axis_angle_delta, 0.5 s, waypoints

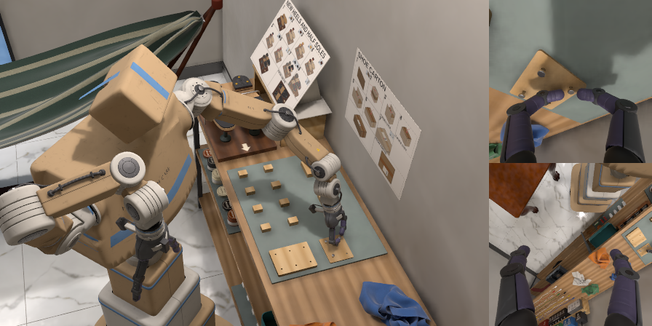R 279 -239 500, 0 0 -100, 0 100 0, 126, tips 0 -74 146, 0 74 147. L 500 423 18, 31 2 -95, -7 100 0, 17, tips 0 17 130, 0 -17 131. Base. Camera 818 -795 1619, -35 61 -72, 86 51 1

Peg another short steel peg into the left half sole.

right position: 0.0 0.0 0.0; thumb: 0.0 0.0 0.0; index: 0.0 0.0 0.0
left position: 0.0 0.0 0.1; rotation: -0.08 0.86 0.51 0.1; gripper: 0.5; thumb: 0.0 -0.6 0.0; index: 0.0 0.7 0.0
base: 0.0 0.0 0.0
